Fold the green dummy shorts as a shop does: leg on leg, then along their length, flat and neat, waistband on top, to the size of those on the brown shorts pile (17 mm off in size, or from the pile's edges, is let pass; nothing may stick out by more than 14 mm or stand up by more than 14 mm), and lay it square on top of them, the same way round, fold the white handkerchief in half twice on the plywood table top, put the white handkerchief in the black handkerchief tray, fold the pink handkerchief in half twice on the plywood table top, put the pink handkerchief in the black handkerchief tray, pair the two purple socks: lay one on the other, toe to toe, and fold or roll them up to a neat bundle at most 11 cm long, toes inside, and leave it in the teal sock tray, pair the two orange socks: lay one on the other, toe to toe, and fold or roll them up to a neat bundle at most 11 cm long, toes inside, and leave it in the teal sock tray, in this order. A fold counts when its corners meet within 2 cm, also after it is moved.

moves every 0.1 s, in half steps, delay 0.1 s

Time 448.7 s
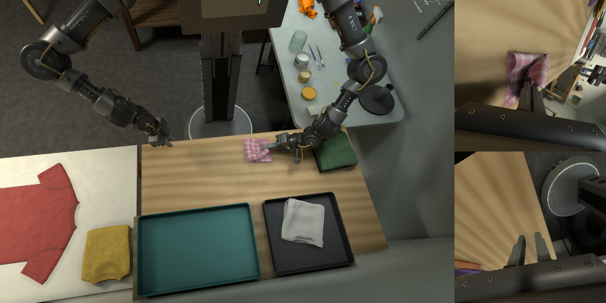C568 R447742357534594500501500600020e373642373 L550753357421561501439421501002e626661396

hold
L500506500
hold
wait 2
L502500500
L504500499500500500510
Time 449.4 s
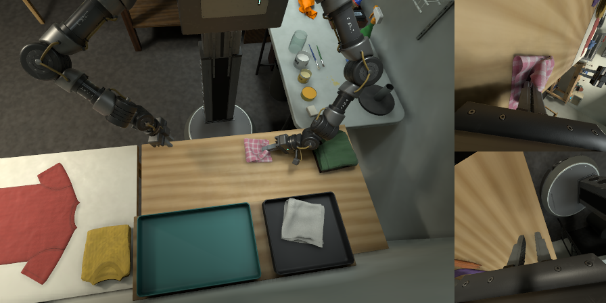C568 R447742357534594500501500600020e373642373 L550755357421562501438421501002e624663396

L502498500500500500507
L498494500500500500513
L496492501
L496492501
L502494500
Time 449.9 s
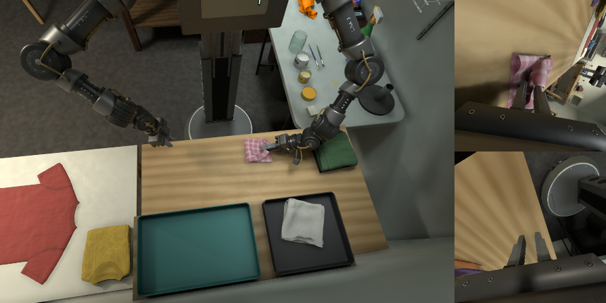C568 R447742357534594500501500600020e373642373 L550754357421562501438421501015e624663396

L508496500
L516498500
L523500500
L529498501500500498500
L531496500499500496500
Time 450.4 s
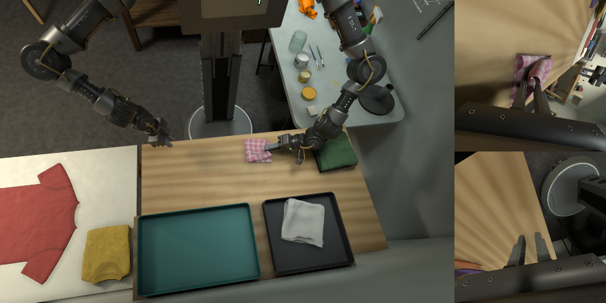C568 R447742357534594500501500600020e373642373 L554753357421562501438421501015e626662396

L533494500501500496500
L531492500500500494500
L531480500500500485500
L529466501500500475500e533448493
L525450500499500471500e535438491
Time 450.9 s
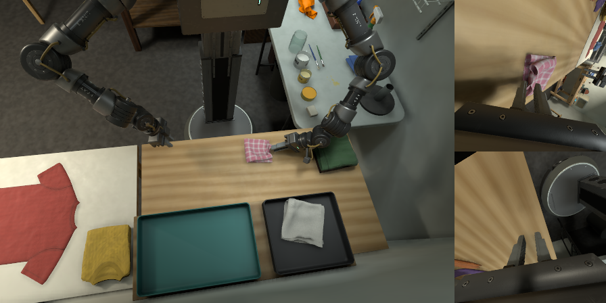C568 R447742357534594500501500600020e373642373 L562750357427568501432427501015e630657397

L523442500501500473500e533434493
L515456500499500482500
hold
hold
hold
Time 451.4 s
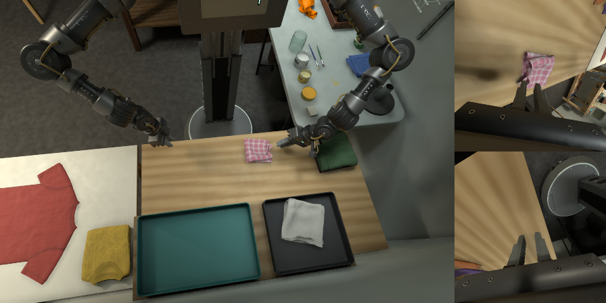C568 R447742357534594500501500600020e374642373 L566741357439579500421439501015e637645396

hold
L485502500501500487495
L473502499502500475492
L466502496502500467500
L466504496502500467495
